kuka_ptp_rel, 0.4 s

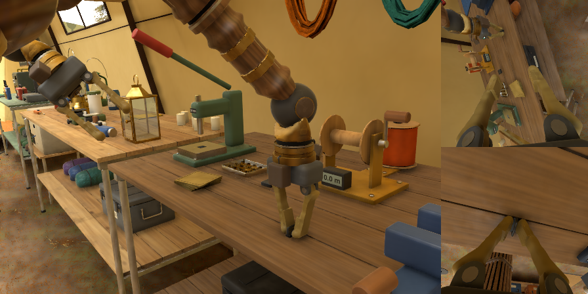R joints 111 3 -37 86 54 -43 -18, 467 -453 14, 0 0 -100, -71 -71 0, 8. L joints 97 14 83 84 114 42 -89, 501 -126 205, 5 -71 -70, -49 59 -64, 52. Torso joints 374. Camera -98 -425 303, 96 16 -25, 15 -99 -6

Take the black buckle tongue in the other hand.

R: PTP_REL {A1 5.40, A2 -1.78, A3 -0.49, A4 3.85, A5 -0.32, A6 -0.18, A7 -2.46}
R: GRIP(0.0)
L: PTP_REL {A1 -0.02, A2 0.07, A3 -0.04, A4 0.14, A5 -0.07, A6 -0.10, A7 0.06}
